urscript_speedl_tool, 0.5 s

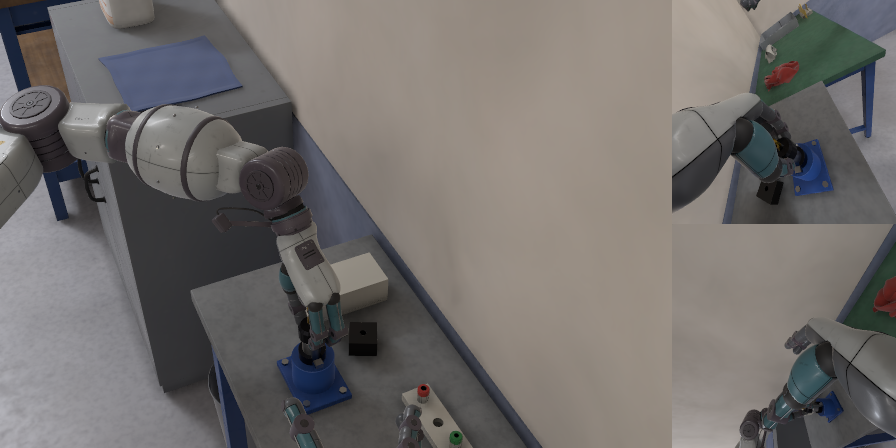R 19 762 541, -11 -17 98, 92 36 16, 119, tips 21 -14 152, 30 130 154, 6 130 155. L -41 985 873, 1 100 1, -60 0 80, 32, tips 21 -31 153, 34 -84 154, 9 -83 154. Base. Camera 1123, 0 66 75, 100 0 0

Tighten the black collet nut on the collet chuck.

speedl(in_tool([0.000, 0.000, 0.000, 0.00, 0.00, 0.00]), a=5) # right
rq_move(0) # right
set_thumb([0.000, 0.000, 0.000]) # right
set_index([0.000, 0.000, 0.000]) # right
set_middle([0.000, 0.000, 0.000]) # right
speedl(in_tool([-0.001, 0.000, 0.000, -0.01, 0.00, 0.09]), a=5) # left
rq_move(219) # left
set_thumb([0.000, 0.005, 0.004]) # left
set_index([0.000, 0.000, 0.000]) # left
set_middle([0.000, -0.002, 0.002]) # left
set_base([0.000, 0.000, 0.000])
